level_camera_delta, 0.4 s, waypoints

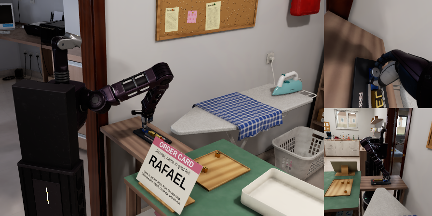R -67 913 1810, 1 100 0, -10 0 99, 34, tips 13 16 104, 20 63 105, 6 63 105, -8 34 56, -17 33 50. Base. Camera 1805, 1 40 92, 100 -3 0

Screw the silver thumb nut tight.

R501500500500392500501t500500500i500500500r500500499l500500500 B500500500
